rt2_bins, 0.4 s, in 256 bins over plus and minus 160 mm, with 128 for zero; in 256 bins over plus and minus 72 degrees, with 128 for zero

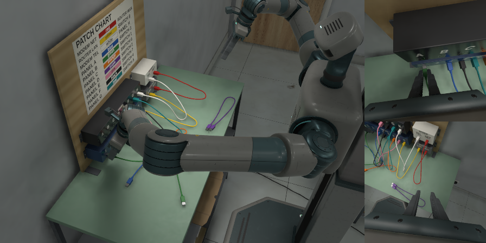R 471 -346 260, 36 10 -93, 25 -97 0, 34. L 747 229 71, 42 0 -91, 0 -100 0, 14. Base. Camera 211 977 1054, 24 -70 -67, -94 -34 2

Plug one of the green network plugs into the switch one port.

0 128 128 128 128 128 128 188 136 128 128 128 128 128 255 128 128 128
